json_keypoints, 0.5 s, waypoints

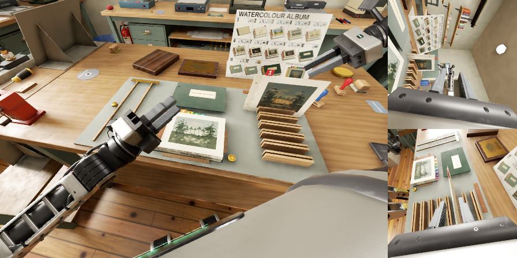R 372 -508 210, 36 61 -71, 86 -51 0, 30. L 358 -61 208, 36 -89 26, -21 19 96, 30. Base. Head -20 52. Camera 111 -26 434, 58 -21 -79, -34 -94 0
{"right": {"points": [329.4, -580.9, 295.5, 350.4, -495.0, 210.5, 393.8, -520.5, 210.4]}, "left": {"points": [314.5, 46.4, 176.2, 352.9, -56.0, 231.5, 363.6, -65.6, 183.9]}, "base": [0.0, 0.0, 0.000], "head": [-0.350, 0.907]}

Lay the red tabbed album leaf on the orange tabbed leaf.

{"right": {"points": [328.3, -580.0, 248.3, 349.6, -494.1, 163.5, 392.9, -519.6, 163.4]}, "left": {"points": [314.5, 46.3, 176.2, 352.9, -56.1, 231.4, 363.6, -65.7, 183.8]}}
